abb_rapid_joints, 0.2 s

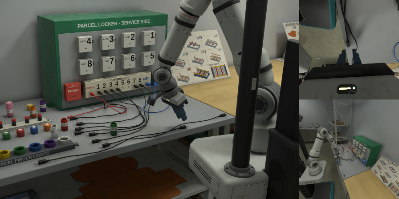R joints -40 23 133 -38 44 147, 376 143 55, 13 -46 -88, 96 27 0, 21. Torso joints 448. Base. Camera -940 721 618, 90 -30 -33, -31 -95 2
MoveAbsJ [-40.3,22.8,132.7,-38.1,44.0,147.0], vmax, fine, tool0;
g_MoveTo 20.8;
Set_torso [448.4];
Set_base [0.0,0.0,0.0];

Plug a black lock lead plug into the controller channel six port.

MoveAbsJ [-40.3,23.1,132.8,-38.3,43.5,147.7], vmax, fine, tool0;
